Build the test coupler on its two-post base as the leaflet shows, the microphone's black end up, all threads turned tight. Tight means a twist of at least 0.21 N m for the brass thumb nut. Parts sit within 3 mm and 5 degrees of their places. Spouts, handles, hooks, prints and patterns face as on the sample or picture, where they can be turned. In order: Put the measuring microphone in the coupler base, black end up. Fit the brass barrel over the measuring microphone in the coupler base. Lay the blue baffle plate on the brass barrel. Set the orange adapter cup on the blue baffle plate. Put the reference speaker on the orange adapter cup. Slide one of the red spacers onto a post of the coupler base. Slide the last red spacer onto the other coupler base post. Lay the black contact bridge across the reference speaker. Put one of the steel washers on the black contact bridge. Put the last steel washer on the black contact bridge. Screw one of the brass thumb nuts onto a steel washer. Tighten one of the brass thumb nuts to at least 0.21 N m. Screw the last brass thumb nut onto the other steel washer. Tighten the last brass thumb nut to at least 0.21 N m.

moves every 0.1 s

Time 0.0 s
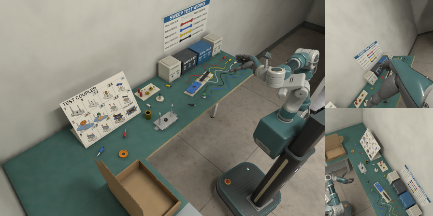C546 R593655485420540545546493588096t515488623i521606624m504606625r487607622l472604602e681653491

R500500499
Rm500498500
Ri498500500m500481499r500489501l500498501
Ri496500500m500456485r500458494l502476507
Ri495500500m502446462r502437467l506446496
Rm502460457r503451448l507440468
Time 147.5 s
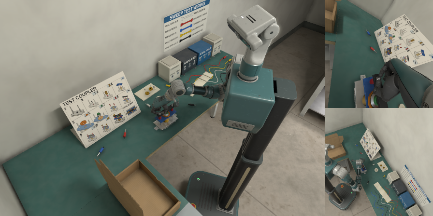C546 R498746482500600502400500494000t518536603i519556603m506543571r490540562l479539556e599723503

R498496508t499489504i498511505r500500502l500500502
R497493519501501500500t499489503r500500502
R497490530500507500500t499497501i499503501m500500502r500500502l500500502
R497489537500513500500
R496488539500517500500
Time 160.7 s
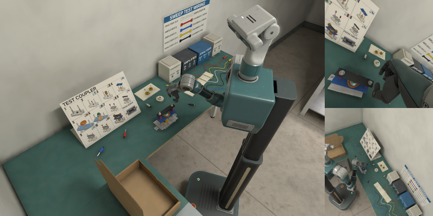C546 R518731500500600500446500584015t518526609i517569612m506543577r490540566l478539559e600729486

Rt499473517i502529516m498529544
Rt499467511i503529509m500555544
Rt499475503i506520501m501553526
Rt498488499i505509499m502535506
Rt498494499i503504499m501516500
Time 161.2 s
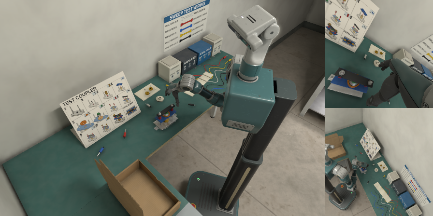C546 R518731500500600500446500584096t516490623i523605625m506602625r490540566l478539559e600729486

hold
hold
hold
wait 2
R501495499e502494503
R501487499e502486503
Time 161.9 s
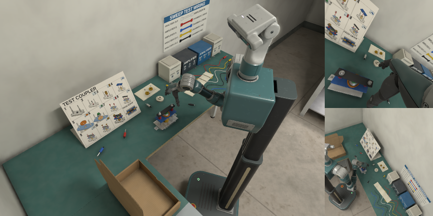C546 R518729500500600500446500584096t515487623i523605624m506607625r490540566l478539559e600728487

R500478499e500480502
R500474498e498478500
R501472498e497478500
R501475498e499478501
R501479499e502478501
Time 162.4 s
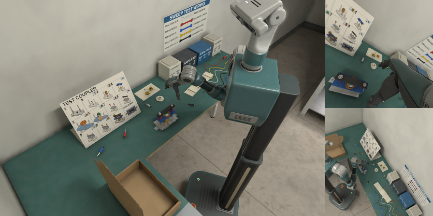C546 R518716500500600500446500584096t515487623i523605624m506607625r490540566l478539559e599717487

R501486499e507479499
hold
hold
hold
hold
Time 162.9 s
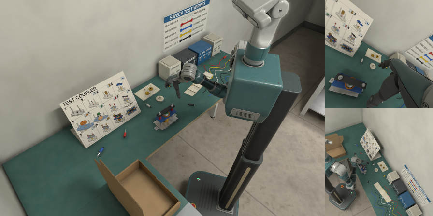C546 R518714500500600500446500584096t515487623i523605624m506607625r490540566l478539559e601711487

hold
R496503504t500504501i500492501m500496500
R492508510t500509501i500486501m500490500
R487513517501498500500t500513501i500486501m500488500
R483516521501496500500t500514500i500488500m500488500
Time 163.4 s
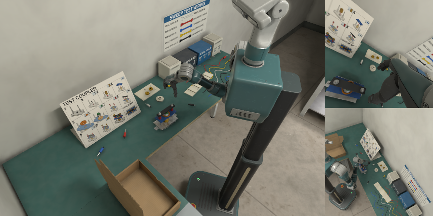C546 R514718505500600501444500583079t515499624i523591625m506596625r490540566l478539559e600711488

R479519526500495501500t500513500i500488500m500488500
R478521528500493501500t500513500i500489500m500488500
R477522529500492500500t500514500i500489500m500488500
R477522529501491500500t500511500i500495500m500488500
R477522529501490501500t500503500i500496500m500495500
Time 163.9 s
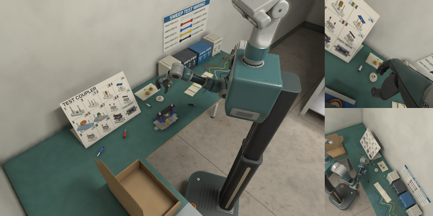C546 R502730521501600501433500574043t515518624i523575625m506577625r490540566l478539559e597709496

R477523530501490501500t500502500m500496500
R477522530500490501500t500502500i500497500
R477522529500490501500t501512498i500493499m500494499r500500498l501500498
R477522529501491501500t500501500i500499500m500499500r500500501l501500500
R477523529501491501500i500502500r500500501
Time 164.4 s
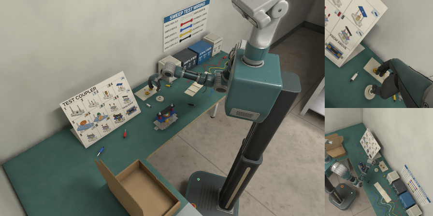C546 R489742538500600501421500561033t515523624i523571625m506573625r490540565l479539559e591705505

R477522529501491501500
R477522529500491501500
R479520526500492500500
R481518524501494500500
R485513518501496501500
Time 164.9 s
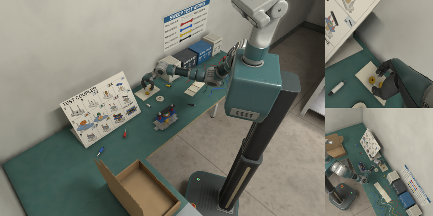C546 R478753552500600501414500550038t515520624i523573625m506574625r490540566l479539559e578699512

R490510512
R495504506
hold
R501499499
hold
hold
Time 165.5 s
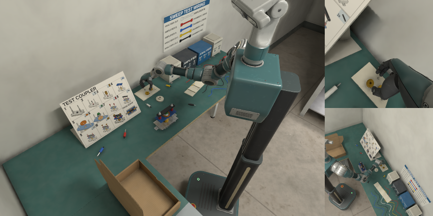C546 R476755555499600501413499550038t515520624i523573625m506574625r490540566l479539559e574697513

hold
R501509499
R501519499
R501523498500501499500
R501520498
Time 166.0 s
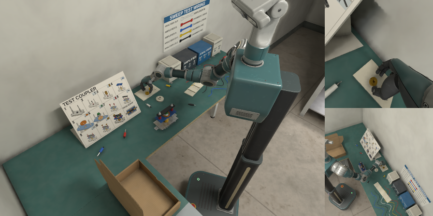C546 R476763555500600501414500550038t515520624i523573625m506574625r490540566l479539559e572698511

R501517498
R501513499
R501507499
hold
hold
Rt500503500i500498500m500497500
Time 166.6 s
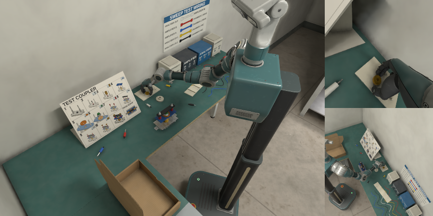C546 R476768555500600501414500550038t515520624i523573625m506574625r490540566l479539559e570698510

Rt500505500i500496500m500495500
Ri500496500m500495500
Rt500504500i500496500m500495500
Rt500504500i500495500m500495500
Rt500504500m500495500
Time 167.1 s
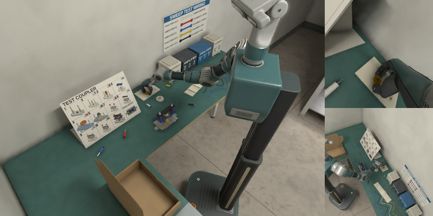C546 R476768555500600501414500550025t515526624i523567625m506566625r490540566l479539559e570698510

Rt500504500i500495500m500498500
Rt500499500i500495500m500501500
Rt500504499i500499500m500498499
Rt501509498i500498499m500495498r500500498l500500498
Rt501510498r500500497
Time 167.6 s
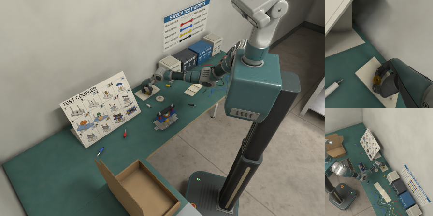C546 R476767555500600501414500550023t515527624i524565625m506565625r490540565l479539558e570698510

Rt501507498m500497499l500500497
Rt501508498i499497499m500496499r500500497
Ri499496499r500500497l501500498
Rr500500497l501501498
R500497498r500500497l500501498
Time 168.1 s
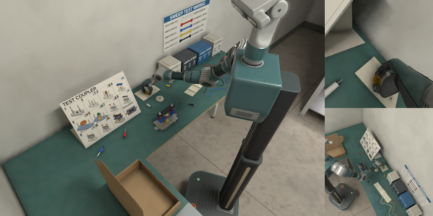C546 R476767555500600501414500550022t515528624i524565625m506565625r491540560l479540555e570698510

R501489496t501508498l500500498
R503481494500499500500t501509498m500495498r500501497l500500498
R505478489500493500500l500501498
R506480484500487500500
R507483481500483500500t501510498i499495499r499501499l500501499
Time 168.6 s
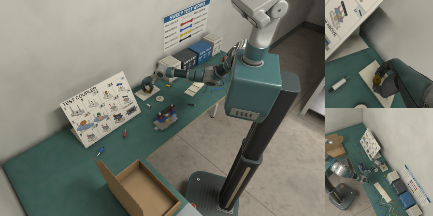C546 R478759550500600501408500539022t515528624i524565625m506565625r491541557l479541552e576698512

R507484482500481500500t501511497m500494498r499501499l500501499
R507485483500480500500
R506485484500481500500i499495498r500501499
R506486484499481500500
R506486484499480500500
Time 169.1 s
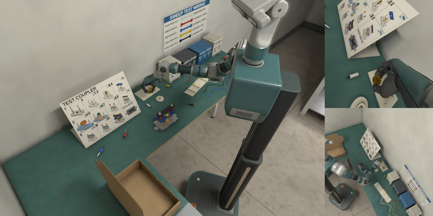C546 R481751542500600501400500505022t515528624i523565625m506565625r490543556l478542551e583695518

R505486485500480500500
R506486485500481500500
R505486485499481500500
R506487486499481500500
R505488486500481500500
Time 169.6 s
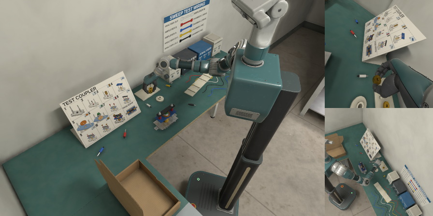C546 R483745535500600501405500470022t515528624i523565625m506565625r490543556l478542551e585691523

R505487486500481500500
R505487485500480500500
R506489485500480500500
R506490485499481500500
R506490485499481500500
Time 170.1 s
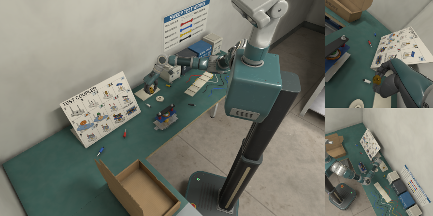C546 R486739527499600501422500438022t515528624i523565625m506565625r490543556l478542551e583688526

R506491485500481500500
R506491484500481500500
R506492484500481500500
R506491484500481500500
R506492484500481500500
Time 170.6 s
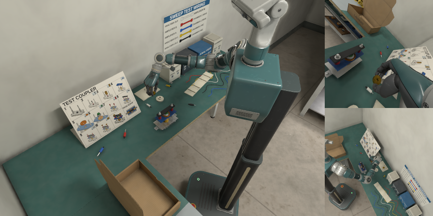C546 R489735520499600501448500415022t515528624i523565625m506565625r490543556l478542551e579686527

R506493484499481500500
R506494484500481499500
R506494483500480499500
R506494483500480500500
R507495483500481500500
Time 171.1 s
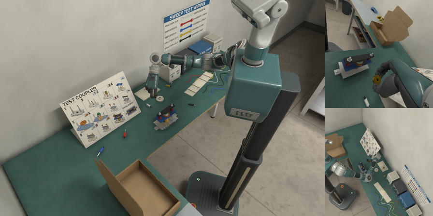C546 R491732511499600501481500402022t515528624i523565625m506565625r490543556l478542551e573685526

R507496482500481500500
R506496482500481500500
R506497482500481500500
R507498482500481500500
R507498481500481500500
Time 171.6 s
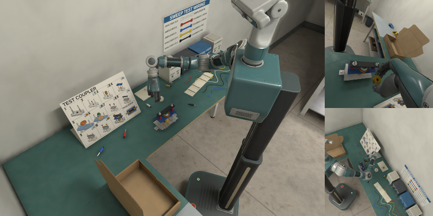C546 R494731502499600500517501401022t515528624i523565625m506565625r490543556l478542551e568684525

R508498481500481499500
R507498481500481499500
R507499480500481500500e488494500
R508500480500481500500e488491503
R508501481500481500500e488490502
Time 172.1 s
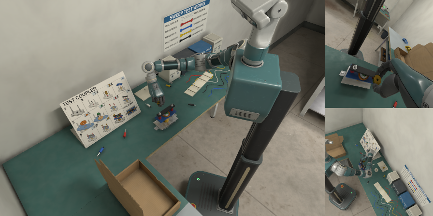C546 R498731492499600500550501413022t515528624i523565625m506565625r490543556l478542551e562683524

R508501479500480500500e487491500
R508502478500481500500e486491499
R508502478500482500500e486491499
R508502479500483500500e486491499
R508502479500489500500e489493499
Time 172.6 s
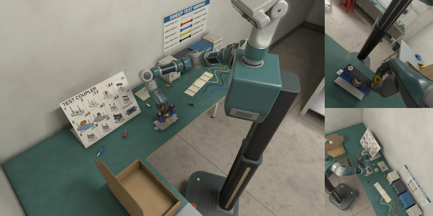C546 R502733482499600500575501434022t515528624i523565625m506565625r490543556l478542551e555678524

R507502480500495500500e494498498
R505501487
hold
R501499499
hold
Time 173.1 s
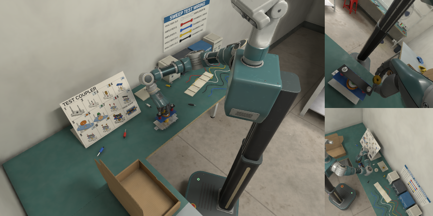C546 R503733478499600500577501436022t515528624i523565625m506565625r490543556l478542551e554678523

R500499500
R495501504
R490502508
R489504508
R492506506500499500500
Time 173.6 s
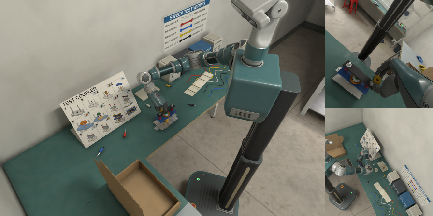C546 R499735481499600500577500436022t515528624i523565625m506565625r490543556l478542551e552677522

R496507502
R499506500
R501506499
R501506499
R501506498
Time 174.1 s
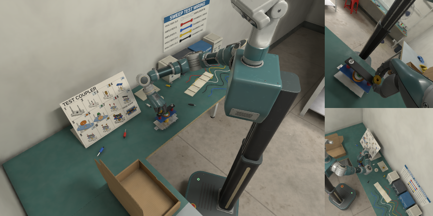C546 R498738481500600500577500436022t515528624i523565625m506565625r490543556l478542551e551678521

R501505499
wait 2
R501499499
hold
R501499499500503500500t501513497i500494499m499492497
R501499499500515500500t502520494i499491498m499489495
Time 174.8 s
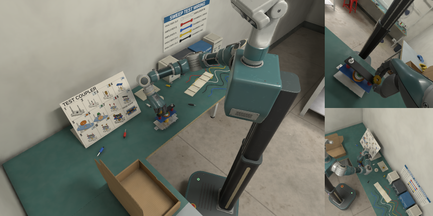C546 R498739481499600500575500433021t515528624i524565625m506564625r490543556l478542551e552678521

R501500499500529500500t502521493i499490497m499488495
R501500498500541500500t503522493i498489497
R501500498500549500500
R501500498500552500500
R501500498500552500500e545501517
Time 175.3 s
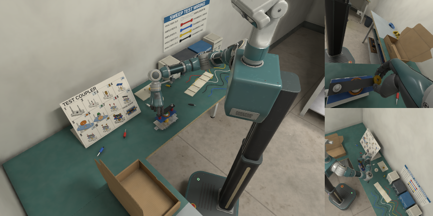C546 R498739482500600500503500400020t514529624i524564625m505563625r490543556l478542551e569682528

R501500498500552500500
R501500498500552501500
R501500498500551501500
R500500497499550501500e538519489
R500500498500550500500e536531475
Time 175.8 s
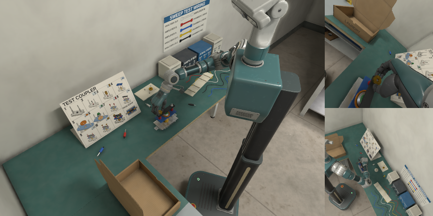C546 R499739482499600499422499438020t514528624i524563625m505563625r490543556l478542551e590684531

R500500498500551500500
R500501498501551500500
R500500498501552500500e516541448
R499500499501553500500
R499500499501553500500
